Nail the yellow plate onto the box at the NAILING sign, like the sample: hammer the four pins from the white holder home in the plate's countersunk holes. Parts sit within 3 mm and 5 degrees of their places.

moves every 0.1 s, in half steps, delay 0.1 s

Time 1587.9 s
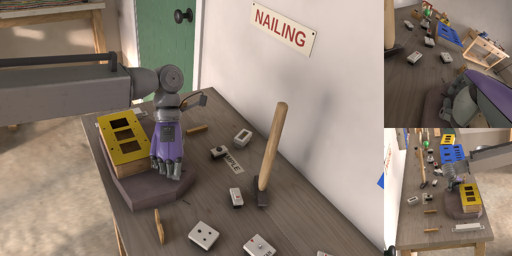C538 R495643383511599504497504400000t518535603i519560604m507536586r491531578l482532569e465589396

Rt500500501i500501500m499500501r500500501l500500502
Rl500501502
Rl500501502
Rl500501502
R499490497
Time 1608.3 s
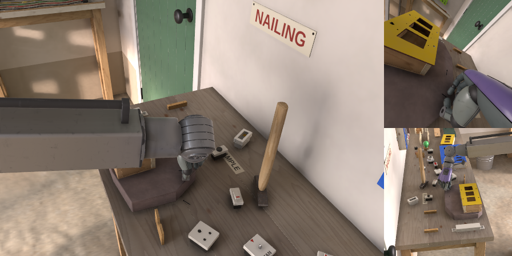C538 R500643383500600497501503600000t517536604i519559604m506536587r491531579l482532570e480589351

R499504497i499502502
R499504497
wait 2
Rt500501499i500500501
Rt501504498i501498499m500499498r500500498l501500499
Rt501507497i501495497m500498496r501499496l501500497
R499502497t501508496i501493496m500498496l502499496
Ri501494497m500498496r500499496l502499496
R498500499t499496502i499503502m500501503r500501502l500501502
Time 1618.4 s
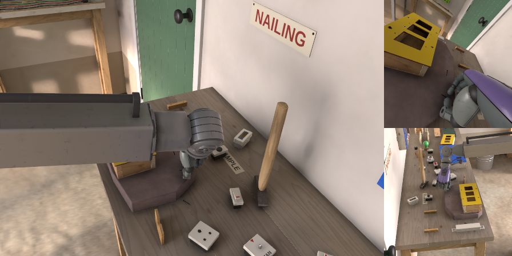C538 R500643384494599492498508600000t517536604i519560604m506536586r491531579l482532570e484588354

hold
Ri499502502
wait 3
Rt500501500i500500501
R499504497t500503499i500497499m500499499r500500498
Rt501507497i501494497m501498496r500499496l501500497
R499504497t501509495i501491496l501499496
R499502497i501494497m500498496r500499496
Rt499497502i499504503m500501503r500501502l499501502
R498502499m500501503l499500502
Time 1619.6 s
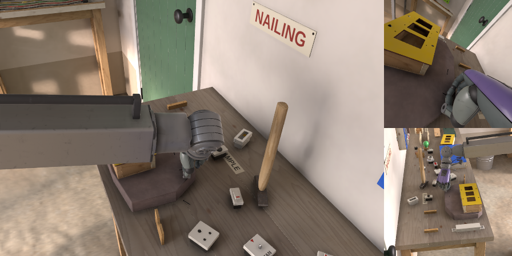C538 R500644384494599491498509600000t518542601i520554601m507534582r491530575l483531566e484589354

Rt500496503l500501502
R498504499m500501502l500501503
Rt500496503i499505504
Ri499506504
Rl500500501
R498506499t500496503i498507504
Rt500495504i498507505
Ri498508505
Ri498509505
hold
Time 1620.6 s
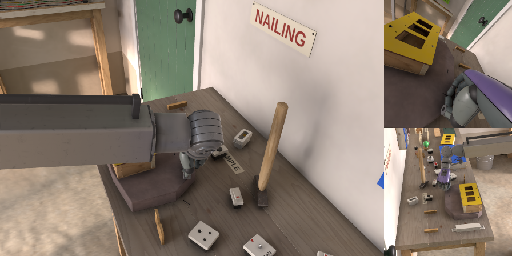C538 R500644384494599492498508600000t517539603i519556602m507536587r491532579l482532570e484589354

Rt501495504i498509506
Ri498509506
R500506500t500497503i499503504
Rt500503501i500497501
R500506500i500497500
Rt500504500
R498504499
Ri500499500
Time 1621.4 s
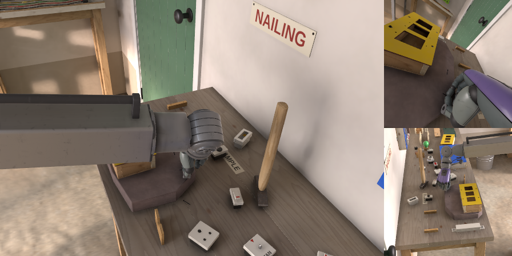C538 R500644384494599491498508600000t518541603i520554603m507536587r491532579l482532570e484588354

Rt500502501
R500504500t500502501
hold
hold
hold
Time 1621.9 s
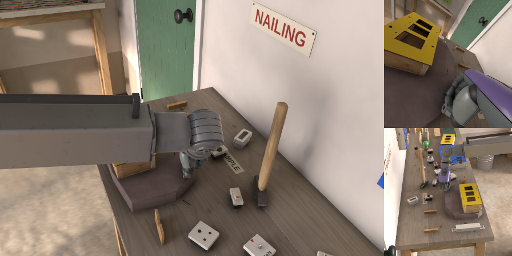C538 R500644383494599491498508600000t517542603i520554603m507536587r491532579l482532570e484588354

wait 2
Rt500499500i500498499
Rt501501499i501496498m500499498r500499497l501500499
Rt501504497i501494496m500498496r500499496l501499496
Rm500498496l502499496
Rt500505498i501495497m500498496r500499496l502499496
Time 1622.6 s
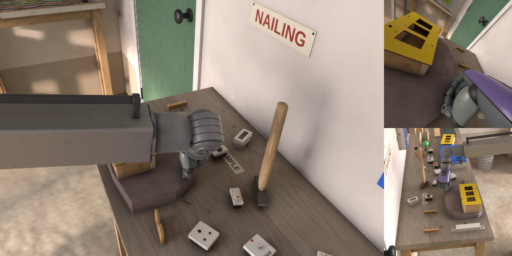C538 R500644384494599491498509600000t518541602i520552602m507535585r491531577l482532569e484588354

Rm500498496r500499496l502500496
Rm500498496r500499496l501499496
R498504499m500499496r500499496l501499496
Rm500499496r500499496l500499496
Rm500499496r500499496
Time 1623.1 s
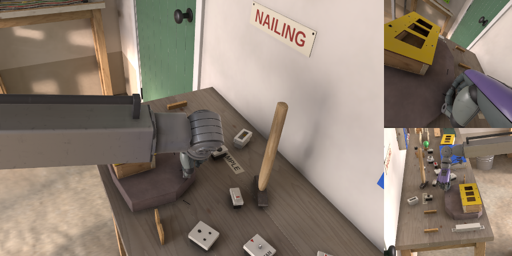C538 R500644383494599491498508600000t518542602i520551602m507532579r492530572l484531562e484589354

Rm500499496r500499496l500500498
Rm500500496r500499496l500501498
hold
Rm500500497r500500496
hold
Rm500501498
hold
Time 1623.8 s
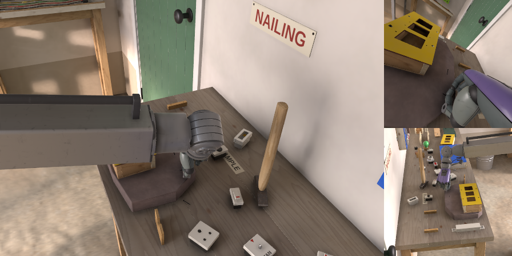C538 R500644383494599491498508600000t518542602i520551602m507532571r492528565l483531557e484589354

hold
R500498500
R500498500501498503500
R498496499
R498492499500498500500
R498488499
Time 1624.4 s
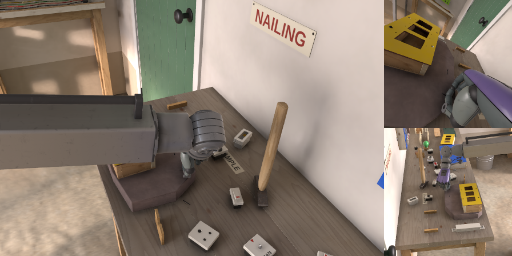C538 R500644384493599492497508600000t518542602i520552602m507533570r492528565l483531557e484588354

R498488499
hold
hold
R498498499
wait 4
R497492498
R493486496
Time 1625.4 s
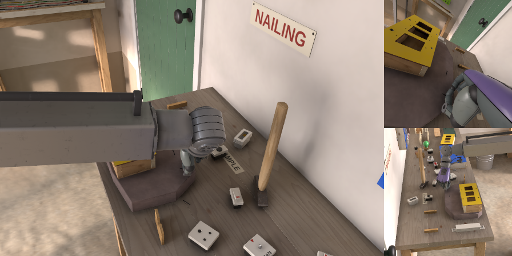C538 R500642384493599491497509600000t518542602i520552602m507533570r492528565l483531557e484587354

R490480493
R490476493
R491476496
R493482496
R495490497
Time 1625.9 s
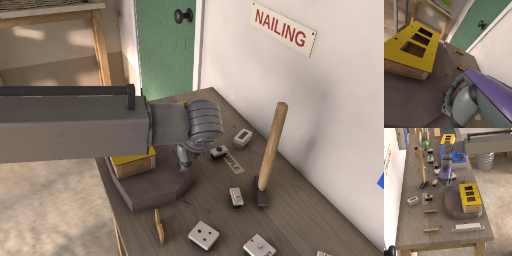C538 R498638383493599491497509600000t518542602i520552602m507533570r492528565l483531557e482583353

hold
hold
hold
Rt501508496i502492495r500501498
Rt501509495i502492494
hold
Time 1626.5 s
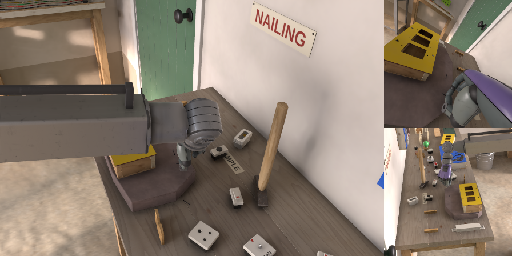C538 R498637382493599491497509600000t518542603i520552602m507533570r492529565l483531557e482582353

Ri502491493
hold
Rm500500499l501500500
hold
Ri501493494m499501505
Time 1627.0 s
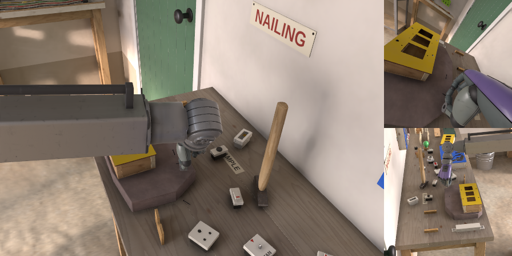C538 R498637382493599491497509600000t518542603i520552602m507533570r492529564l483531557e482582353

Rm499501506
Rm499501506
Rm499502506
Rm500502506
Ri500495497m500502506
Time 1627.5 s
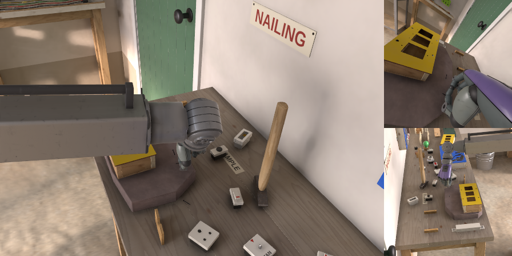C538 R498637382493599491497509600000t518543603i521552602m506534578r492529564l483531556e482582353

Rm500503506
Rm500503506
Rm500503506
Rm500503506
Rm500504506
